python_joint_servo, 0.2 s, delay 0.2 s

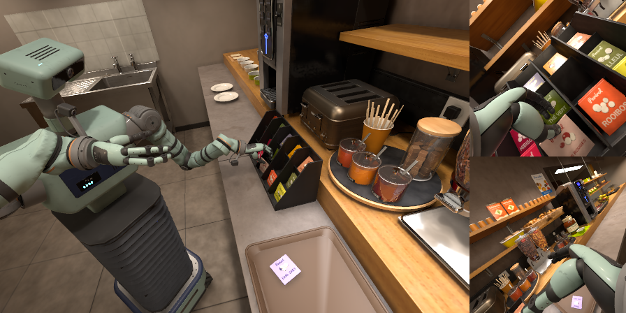R joints 107 61 -61 133 -163 75 -35, 452 35 1257, 29 94 -18, 96 -30 0, 81, tips 13 -10 103, 18 89 104, 3 90 105. L joints 9 21 19 125 12 -87 63, 468 479 903, 39 31 -87, -60 -63 -49, 19, tips 13 -24 104, 20 -55 105, 5 -55 105. Torso joints 217. Camera 811 -168 1478, -50 63 -60, 83 55 -11
right.servo_j([1.861, 1.060, -1.064, 2.315, -2.853, 1.311, -0.618])
right.gripper.move(0.081)
right.move_thumb(0.013, -0.010, 0.103)
right.move_index(0.018, 0.089, 0.104)
right.move_middle(0.003, 0.090, 0.105)
left.servo_j([0.156, 0.374, 0.333, 2.177, 0.201, -1.526, 1.093])
left.gripper.move(0.019)
left.move_thumb(0.013, -0.024, 0.104)
left.move_index(0.020, -0.055, 0.105)
left.move_middle(0.005, -0.055, 0.105)
torso.move(0.217)

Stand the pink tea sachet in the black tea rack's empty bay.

right.servo_j([1.857, 1.060, -1.066, 2.316, -2.858, 1.310, -0.616])
left.servo_j([0.176, 0.353, 0.300, 2.297, 0.133, -1.641, 1.092])
left.gripper.move(0.030)
left.move_thumb(0.013, -0.018, 0.104)
left.move_index(0.020, -0.061, 0.105)
left.move_middle(0.005, -0.061, 0.105)
torso.move(0.218)
